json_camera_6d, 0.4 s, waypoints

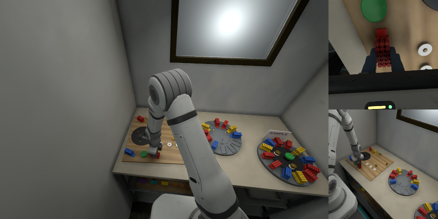R -57 283 821, 0 74 67, 25 -65 72, 25. Base. Camera 807, 0 -74 -67
{"arm": {"position": [-0.057, 0.283, 0.821], "rotation": [-0.968, -0.168, 0.185, 0.250, -0.652, 0.716], "gripper": 0.025}, "base": [0.000, 0.000, 0.000]}

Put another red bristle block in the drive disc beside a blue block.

{"arm": {"position": [-0.033, 0.256, 0.801], "rotation": [-0.966, -0.173, 0.191, 0.258, -0.650, 0.715], "gripper": 0.017}, "base": [0.000, 0.000, 0.000]}
